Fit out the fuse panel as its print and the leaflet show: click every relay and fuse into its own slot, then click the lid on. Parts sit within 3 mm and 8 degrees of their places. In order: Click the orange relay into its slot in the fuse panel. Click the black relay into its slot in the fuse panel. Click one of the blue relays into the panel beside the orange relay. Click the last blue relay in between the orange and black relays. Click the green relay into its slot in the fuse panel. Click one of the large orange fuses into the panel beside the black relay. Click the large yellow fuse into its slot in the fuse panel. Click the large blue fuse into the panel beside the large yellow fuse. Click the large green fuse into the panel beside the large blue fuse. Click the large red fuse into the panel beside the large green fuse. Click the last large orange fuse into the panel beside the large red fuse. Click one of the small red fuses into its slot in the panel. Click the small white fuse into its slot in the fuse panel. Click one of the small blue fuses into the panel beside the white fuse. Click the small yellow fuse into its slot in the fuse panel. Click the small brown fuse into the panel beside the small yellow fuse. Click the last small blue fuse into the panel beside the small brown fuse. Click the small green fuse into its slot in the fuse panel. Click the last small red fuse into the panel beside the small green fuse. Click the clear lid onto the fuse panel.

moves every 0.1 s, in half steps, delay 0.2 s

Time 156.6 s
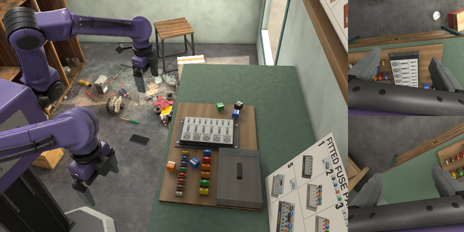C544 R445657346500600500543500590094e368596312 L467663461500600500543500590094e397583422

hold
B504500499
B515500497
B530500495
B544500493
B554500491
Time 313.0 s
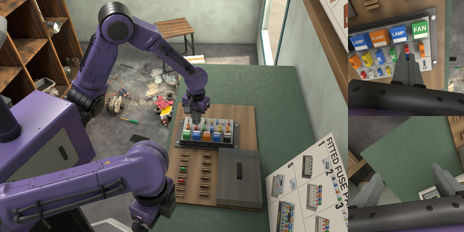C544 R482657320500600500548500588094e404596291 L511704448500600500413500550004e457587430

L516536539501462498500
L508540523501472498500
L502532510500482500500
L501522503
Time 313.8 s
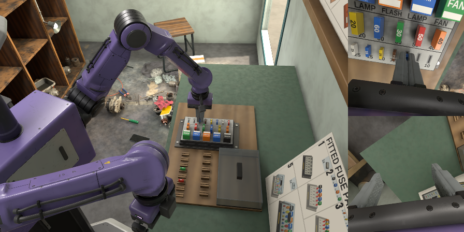C544 R482657320500600500548500588094e404596291 L515712458500600500401500517004e466594433

hold
hold
hold
L502510501
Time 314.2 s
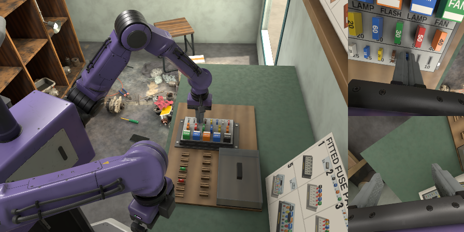C544 R482657320500600500548500588094e404596291 L515714458500600500401500516004e467595433

hold
hold
L502516501
L502524501
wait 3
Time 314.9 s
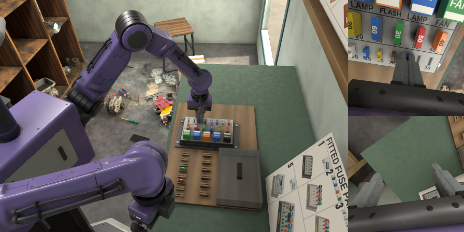C544 R482657320500600500548500588094e404596291 L515715458500600500401500516004e467595434

hold
L502508501
L500498500
L500496500
hold
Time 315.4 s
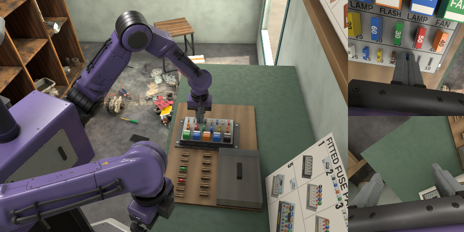C544 R482657320500600500548500588094e404596291 L515715458500600500401500516004e468596434

hold
hold
L500496500501500498511
hold
L500498500
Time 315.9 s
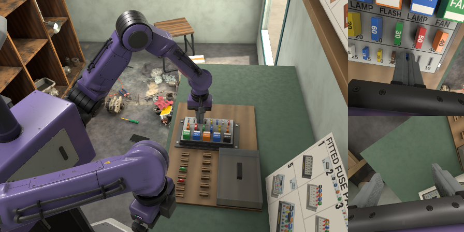C544 R482657320500600500548500588094e404596291 L515714458500600500401500516004e467595433

hold
L501490498500502500500
L501468498500506500500
L495456487500516500500
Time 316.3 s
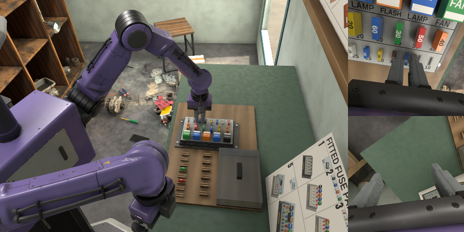C544 R482657320500600500548500588094e404596291 L515714458501600500401501516015e467595433

L487456469500528500500
L481468453499538502500
L479482441499544502500
L479492437500546500500
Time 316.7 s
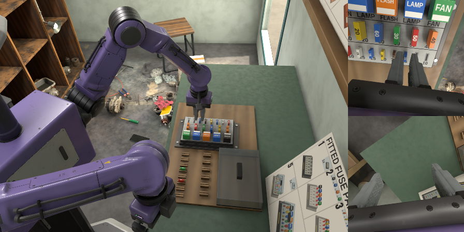C544 R482657320500600500548500588094e404596291 L514708456501600500403501524015e463591432

L477498436500548500500
L475498435500548500500
L475500435500548500500
L476500433500546500500
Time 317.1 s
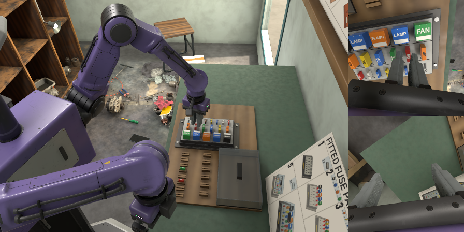C544 R482657320500600500548500588094e404596291 L511706446501600500413500549015e458588429

L476500433499546502500
L476500433499546502500e483490495
L476500433499546502500
L477500436500546500500
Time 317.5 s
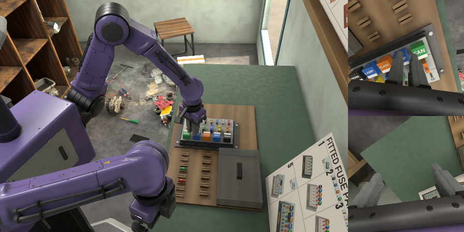C544 R482657320500600500548500588094e404596291 L506706434500600500432500573015e455586426

L475502435500546500500
L477504436500548500500
L476506433497548501500
L477510436497546501500
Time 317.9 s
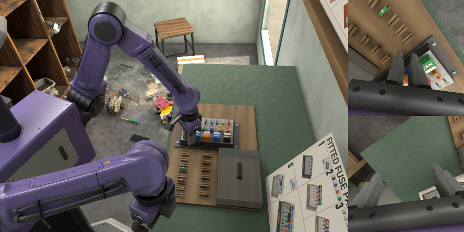C544 R482657320500600500548500588094e404596291 L502706423500600501454500589015e452584425

L477514436498546499500
L478522440500546500500
L479530441500546500500
L482540451499546502500
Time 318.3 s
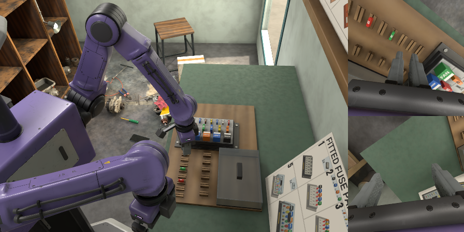C544 R482657320500600500548500588094e404596291 L498708412500600500480500598015e452584423

L486550461500546500500
L490554476500540500500
L495552487
L498540495498512499500
